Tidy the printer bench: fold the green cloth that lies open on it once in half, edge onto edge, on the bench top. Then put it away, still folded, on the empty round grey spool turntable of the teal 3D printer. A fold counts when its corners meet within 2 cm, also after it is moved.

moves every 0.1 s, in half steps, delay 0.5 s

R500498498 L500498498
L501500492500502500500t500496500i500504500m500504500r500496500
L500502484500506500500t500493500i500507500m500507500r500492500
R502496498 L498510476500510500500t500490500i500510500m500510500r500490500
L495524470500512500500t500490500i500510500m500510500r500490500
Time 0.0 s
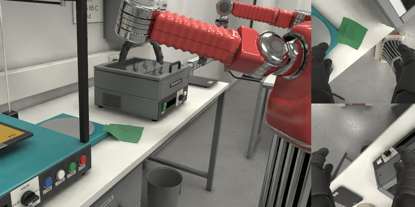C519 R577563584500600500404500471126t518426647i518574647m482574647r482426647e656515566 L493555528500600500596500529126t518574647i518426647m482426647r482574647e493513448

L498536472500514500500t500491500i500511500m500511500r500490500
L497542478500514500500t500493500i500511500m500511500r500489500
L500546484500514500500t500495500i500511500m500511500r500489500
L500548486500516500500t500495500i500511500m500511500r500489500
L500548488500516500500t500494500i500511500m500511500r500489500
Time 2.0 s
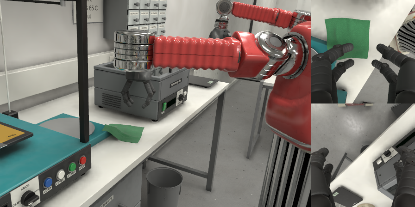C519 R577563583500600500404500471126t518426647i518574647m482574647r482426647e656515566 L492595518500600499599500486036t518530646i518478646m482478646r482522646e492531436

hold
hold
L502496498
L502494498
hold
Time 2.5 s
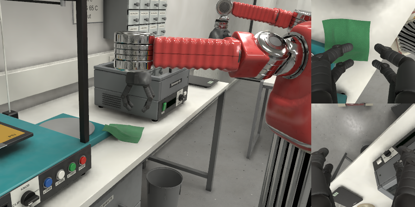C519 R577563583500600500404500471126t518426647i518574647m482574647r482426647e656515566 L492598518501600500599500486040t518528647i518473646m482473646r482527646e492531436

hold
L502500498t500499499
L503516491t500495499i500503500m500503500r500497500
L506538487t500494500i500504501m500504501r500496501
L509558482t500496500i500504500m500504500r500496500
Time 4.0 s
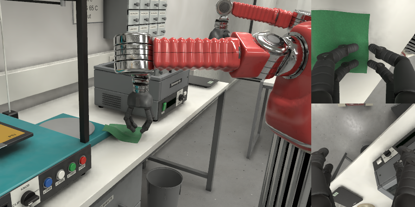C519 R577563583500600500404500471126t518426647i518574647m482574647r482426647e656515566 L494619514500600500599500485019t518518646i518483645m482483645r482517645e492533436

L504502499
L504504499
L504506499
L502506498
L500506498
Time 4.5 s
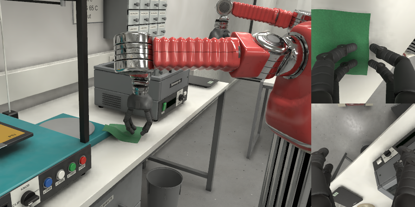C519 R577563583500600500404500471126t518426647i518574647m482574647r482426647e656515566 L494620514500600500599500485022t518519646i518481647m482481647r482519647e492533437

L500506498
L500506500
L500496498
L500496498r500501500
hold
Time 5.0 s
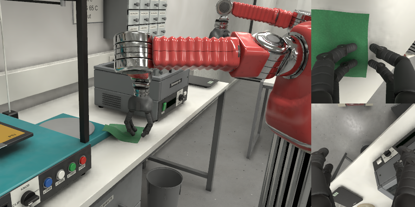C519 R577563583500600500404500471126t518426647i518574647m482574647r482426647e656515566 L495622514500600500599500485022t518519646i518481646m482481646r482519647e492533438

hold
hold
hold
L500500500t500497500i500503500m500503500r500497500
L498502500t500495500i500505500m500505500r500495500
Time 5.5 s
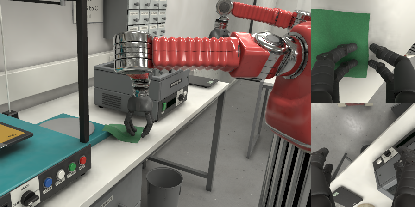C519 R577563583500600500404500471126t518426647i518574647m482574647r482426647e656515566 L495622514500600500599500485022t518519646i518481646m482481646r482519647e492533437

L496502499
L496502499t500495500i500504500m500504500r500495500
L494502499t500496500i500504500m500504500r500495500
L494502499t500496500i500504500m500504500r500495500
L494502499t500495500i500504500m500504500r500495500
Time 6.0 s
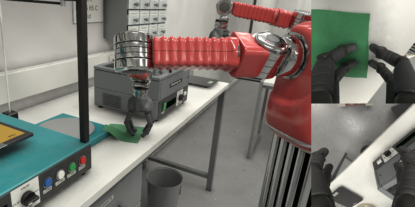C519 R577563583500600500404500471126t518426647i518574647m482574647r482426647e656515566 L495622514499600500599501485018t518517646i518483646m482483646r482517647e492533438

L494502499i500504500m500504500r500495500
L494502499t500495500i500504500m500504500
L494502499t500495500i500504500m500505500r500494499
L494504499t500495500i500505500m500505500r500493499e502506498
L494502499t500494500m500506500e502506498
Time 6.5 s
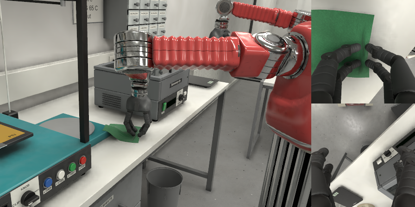C519 R577563583500600500404500471126t518426647i518574647m482574647r482426647e656515566 L493622515500600500599500485005t518510646i518489646m482489646r482512647e492533438

L497496496t500498499i500502499m500506499r500499499e503504495
L499488496m500507499e503500493
L506484497t500494497i500506497m500504498r500496498e501500494
L510482497t500491496i500511496m500508496r500489496
L508488499t500487495i500515494m500512494r500484494
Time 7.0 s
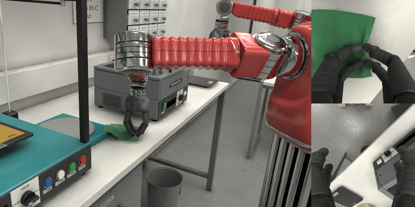C519 R577563583500600500404500471126t518426647i518574647m482574647r482426647e656515566 L492622515500600500599500485000t518507648i518491648m482492647r482508647e492534438

Lt500486494i500517493m500515493r500483493
hold
hold
L512496498500500498500
L526496496
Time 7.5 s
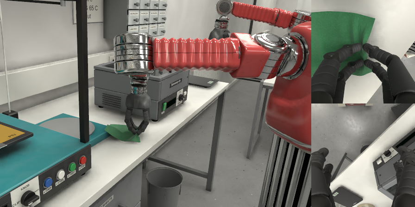C519 R577563583500600500404500471126t518426647i518574647m482574647r482426647e656515566 L493619514500600500599500485000t518506648i518490647m482494647r482509647e492534436

L538498496
L546498495
L548496495
L546496495
L538498496
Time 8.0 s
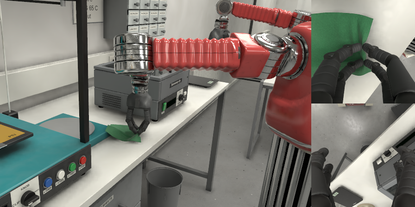C519 R577563583500600500404500471126t518426647i518574647m482574647r482426647e656515566 L495619514500600500599499485000t518505648i518490647m482494647r482509647e492534436

L530498497
L514490498
L500480500
L478466501
L462460504
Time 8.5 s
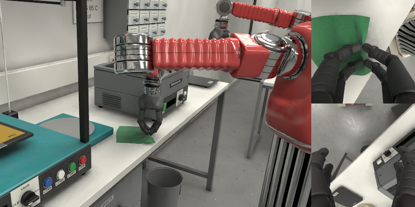C519 R577563583500600500404500471126t518426647i518574647m482574647r482426647e656515566 L507619513500600500599500485000t518505648i518490647m482494647r482509647e492534437

L470470503
hold
hold
hold
hold
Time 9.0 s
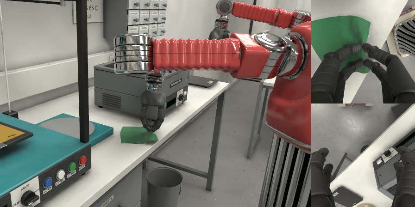C519 R577563583500600500404500471126t518426647i518574647m482574647r482426647e656515566 L506614514500600500599500485000t518505648i518490647m482494647r482509647e492534436

L477492497500496500500
L453486497500492500500
L437492495500486500500
L436506493500484502500
L440526493500484502500
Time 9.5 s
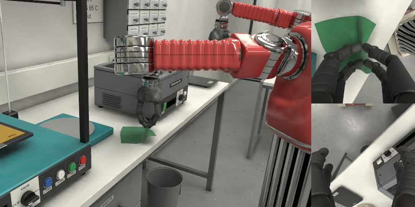C519 R577563583500600500404500471126t518426647i518574647m482574647r482426647e656515566 L503612514501600500599499485000t518505648i518490647m482494647r482509647e492534435

L453540495500484502500
L469542497500486500500
L486530498500490502500
L498514498500494502500
L502502498
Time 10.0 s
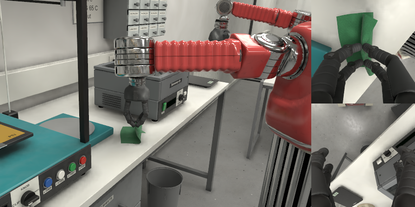C519 R577563583500600500404500471126t518426647i518574647m482574647r482426647e656515566 L490612513500600500600500495000t518505648i518490647m482494647r482509647e493534433

L502498498
hold
hold
L496498499
L492496499t500488494m500514493
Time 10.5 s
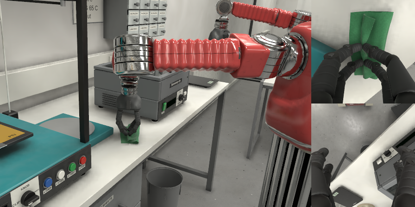C519 R577563583500600500404500471126t518426647i518574647m482574647r482426647e656515566 L484620513500600500600500505000t518505648i518490647m482494647r482509647e492534436

L494496499t500495496i500510495m500507495r500491495
L498496498t500508498i500497498m500494498r500504498
L500494498t500516499i500488499m500485499r500513499
Lt500517499i500485500m500483500r500516500
L500492500t500511500i500488501m500487501r500512501
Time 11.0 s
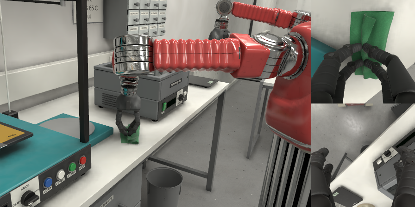C519 R577563583500600500404500471126t518426647i518574647m482574647r482426647e656515566 L483621513500600500600500505000t518505648i518490647m482494647r482509647e492534435

L500490498
L502484498
L502476500
L507458505
L514446510502500498500
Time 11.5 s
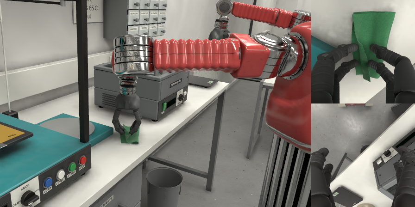C519 R577563583500600500404500471126t518426647i518574647m482574647r482426647e656515566 L483620513500600500600500505026t518522646i518480646m482480646r482520646e492534435

L518454513
L520470515
L514486510
hold
hold
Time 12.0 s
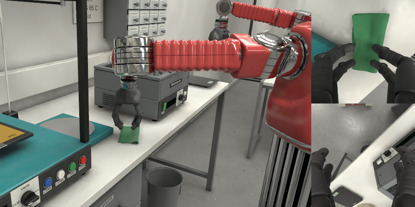C519 R577563583500600500404500471126t518426647i518574647m482574647r482426647e656515566 L484613513500600500600500505031t518523646i518477647m482477646r482523646e492534434

L500498498
L502500498
L501516492500502500500
L500534486498504502500
L500548484498506502500
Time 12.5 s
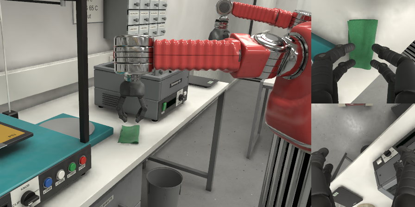C519 R577563583500600500404500471126t518426647i518574647m482574647r482426647e656515566 L487608516501600501600499505031t518523646i518477647m482477646r482523646e492533435

L500550490
L501540494500502500500
L501528496t500499500i500502500m500501500r500499500
L500514498t500496500i500505500m500505500r500496500
L498508498
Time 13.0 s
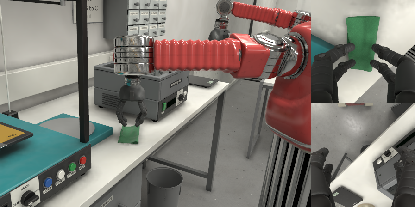C519 R577563583500600500404500471126t518426647i518574647m482574647r482426647e656515566 L487615514500600500600500502031t518523646i518477647m482477646r482523646e492534435

Lt500496500i500505500r500496500
L498502498t500496500i500505500m500504500r500496500
L496502499t500496500m500504500r500496500
Lt500496500i500504500m500504500r500496500
L497500496t500496500i500504500m500504500r500496500
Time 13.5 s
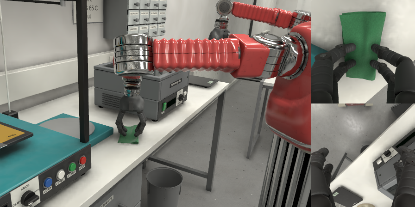C519 R577563583500600500404500471126t518426647i518574647m482574647r482426647e656515566 L487622513500600500600500501026t518521646i518479646m482479646r482521646e492534436

L497500496t500496500i500504500m500504500r500496500
L496500499t500496501i500504501m500504501r500496501
L496500499t500496501i500504501m500504501r500496501
Lt500496500i500504500m500504500r500496500
L497502496t500494500i500505500m500506500r500494500
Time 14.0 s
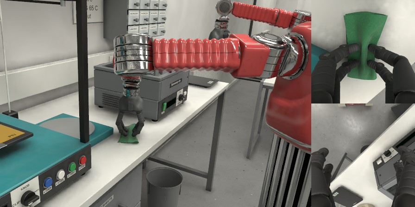C519 R577563583500600500404500471126t518426647i518574647m482574647r482426647e656515566 L486622513500600500600500501014t518515646i518486646m482485646r482516646e492534437

L495502497t500494500i500506500
L495500497t500494499m500506499r500498499
L498492498t500493499i500507499m500502499
L500478498t500495498i500505498m500506498r500494498
L500460498t500492496i500510495m500510496r500488496
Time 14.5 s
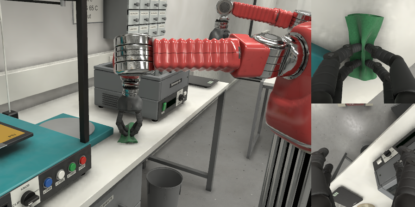C519 R577563583500600500404500471126t518426647i518574647m482574647r482426647e656515566 L485622513500600500600500501003t518510647i518491647m482489647r482512647e492534437

L502452498t500488494i500516492m500516493r500483494
L500468498t500486494i500518492m500518492r500482493
L500486500r500483493
hold
hold
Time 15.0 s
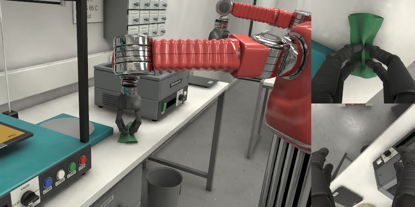C519 R577563584500600500404500471126t518426647i518574647m482574647r482426647e656515566 L484619513500600500600500501000t518508649i518492648m482490648r482512648e492534436

hold
hold
hold
hold
L494470499498504502500
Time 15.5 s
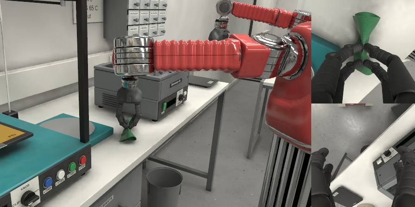C519 R577563583500600500404500471126t518426647i518574647m482574647r482426647e656515566 L484614513500600500600500501000t518508648i518492648m482492647r482508646e492534434

L482444501497508505500
L456428505495512507500
L430430509493514507500
L412444509491514509500
L400460507491514509500
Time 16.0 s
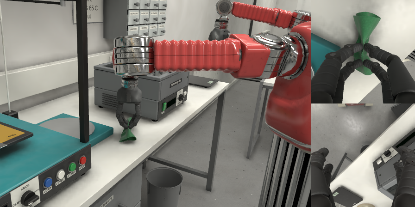C519 R577563583500600500404500471126t518426647i518574647m482574647r482426647e656515566 L484614513500600499600500501000t518508648i518492648m482492647r482508646e492534434

L393474502491516509500
L392484498493516509500
Re500502500 L392492494494516511500e496484543
L394496492494514511500e499482547
L393500488493512509500
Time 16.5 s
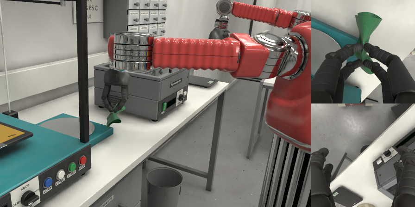C519 R577563583500600500404500471126t518426647i518574647m482574647r482426647e656515566 L468598515493600494599507489000t518507648i518492648m482492647r482508646e492532438

L394506482495510507500
L401510477
L411512473501502504500
L433514470
L457516470500500502500
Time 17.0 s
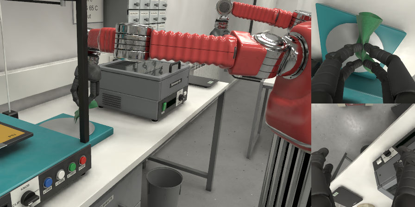C519 R577563583500600500404500471126t518426647i518574647m482574647r482426647e656515566 L436595514484598489596513474000t519507648i518492648m482492647r482508646e490527452

L492522475499500496500
L522526483500500490500
L538528486502498486500
L542528485502498484500
L542528485502500484500
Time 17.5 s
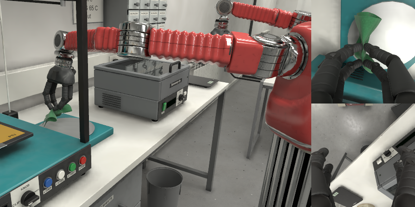C519 R577563584500600500404500471126t518426647i518574647m482574647r482426647e656515566 L417599508482598488595514472000t519507648i518492648m482492647r482508646e491529463

L537524488502500486500
L529522492502498488500
L519518493501498492500
L509514495
L504512497500500498500t500487494
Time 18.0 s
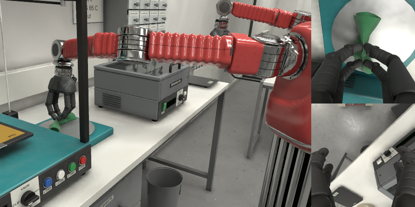C519 R577563583500600500404500471126t518426647i518574647m482574647r482426647e656515566 L425607503494599489596503472000t519507648i518492648m482492647r482508647e490532459

Lt500493495i500511494m500509495r500492496
Lt500503498i500499497m500498498r500503499
Lt500510498i500490498m500490499r500510500
Lt500511500i500488500m500488500r500512501
Lt500510500i500487501m500490501
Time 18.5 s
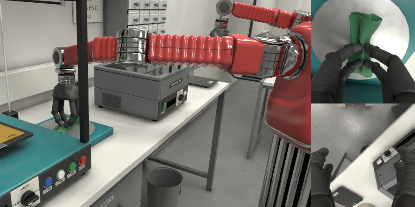C519 R577563583500600500404500471126t518426647i518574647m482574647r482426647e656515566 L429612502500599489596497473000t519507648i518492648m482492647r482508647e490533457

Lt500504500i500490501r500504500
Li500492501m500499500r500501500
Lt500499500i500495501
hold
Li500498501
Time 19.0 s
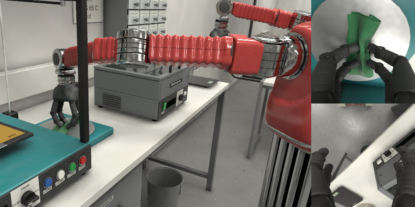C519 R577563583500600500404500471126t518426647i518574647m482574647r482426647e656515566 L429612502501599489596497473019t519519647i518483646m482482646r482518647e490534458

Li500499501
hold
L502496498t500503500i500497501m500498500r500503500
L502484498t500504500i500495501m500496500r500504500
L502468498
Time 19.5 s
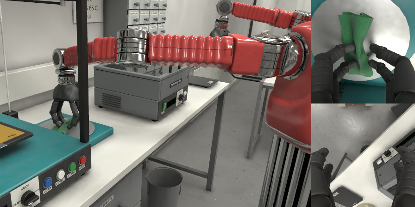C519 R577563583500600500404500471126t518426647i518574647m482574647r482426647e656515566 L429612502500599489596497473025t519519646i518478646m482481646r482519647e490534458

L504448501i500499500
L511430506i500502499
L523418517
L534418525
L546426534i500501500
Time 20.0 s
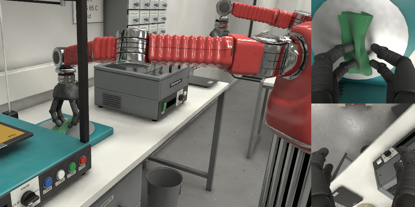C519 R577563583500600500404500471126t518426647i518574647m482574647r482426647e656515566 L429610502501599489596497473031t519522646i518475647m482479646r482522647e490533457

L554434538
L552448537e502484500
L543464530e502484502
L527482518
hold
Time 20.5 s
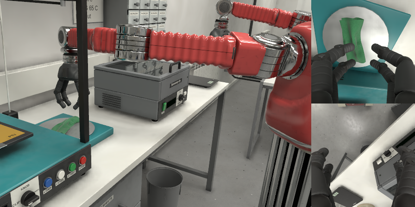C519 R577563583500600500404500471126t518426647i518574647m482574647r482426647e656515566 L435592506500599490596497473031t519523646i518476646m482477647r482523647e490529453

L502498500
hold
hold
hold
hold
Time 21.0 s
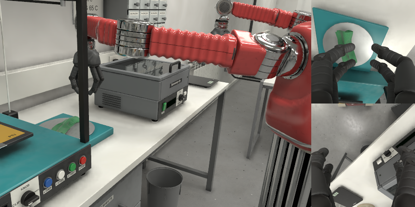C519 R577563583500600500404500471126t518426647i518574647m482574647r482426647e656515566 L445583514500599489596497473030t519523646i518477646m482477647r482523647e491525452

hold
hold
hold
hold
hold
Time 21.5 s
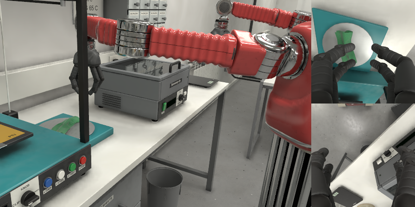C519 R577563583500600500404500471126t518426647i518574647m482574647r482426647e656515566 L445583514501599489596497473030t519523646i518477646m482477647r482523647e491525452

hold
hold
hold
hold
hold
